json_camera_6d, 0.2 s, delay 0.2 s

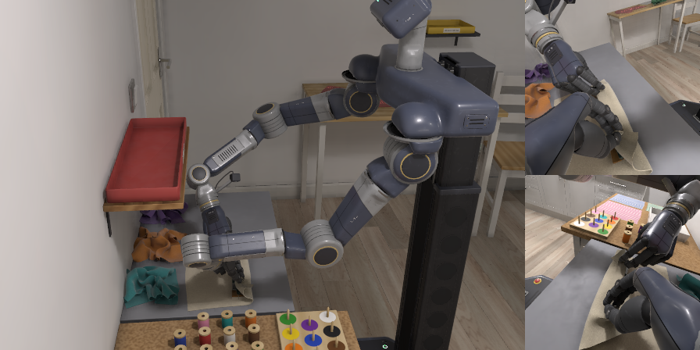R -79 215 1593, 41 80 44, 9 44 -89, 0, tips 17 45 121, 23 55 125, 6 53 124, -10 42 59, -22 41 53. L -65 275 1469, 41 78 48, 9 49 -87, 0, tips 16 -42 123, 24 -55 125, 6 -55 124, -10 -41 60, -22 -41 53. Base. Camera 942, 0 -90 -44
{"right": {"position": [-0.079, 0.215, 1.593], "rotation": [0.907, -0.406, -0.112, 0.088, 0.443, -0.892], "gripper": 0.000, "thumb": [0.017, 0.045, 0.121], "index": [0.023, 0.055, 0.125], "middle": [0.006, 0.053, 0.124], "ring": [-0.010, 0.042, 0.059], "little": [-0.022, 0.041, 0.053]}, "left": {"position": [-0.065, 0.275, 1.469], "rotation": [0.907, -0.400, -0.131, 0.089, 0.487, -0.869], "gripper": 0.000, "thumb": [0.016, -0.042, 0.123], "index": [0.024, -0.055, 0.125], "middle": [0.006, -0.055, 0.124], "ring": [-0.010, -0.041, 0.060], "little": [-0.022, -0.041, 0.053]}, "base": [0.000, 0.000, 0.000]}

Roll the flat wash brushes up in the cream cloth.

{"right": {"position": [-0.080, 0.212, 1.593], "rotation": [0.907, -0.406, -0.112, 0.088, 0.443, -0.892], "gripper": 0.020, "thumb": [0.015, 0.029, 0.124], "index": [0.023, 0.064, 0.125], "middle": [0.006, 0.066, 0.125], "ring": [-0.010, 0.041, 0.064], "little": [-0.022, 0.040, 0.058]}, "left": {"position": [-0.066, 0.273, 1.467], "rotation": [0.907, -0.400, -0.131, 0.089, 0.487, -0.869], "gripper": 0.020, "thumb": [0.015, -0.029, 0.124], "index": [0.024, -0.065, 0.125], "middle": [0.006, -0.065, 0.125], "ring": [-0.010, -0.041, 0.065], "little": [-0.021, -0.039, 0.060]}, "base": [0.000, 0.000, 0.000]}
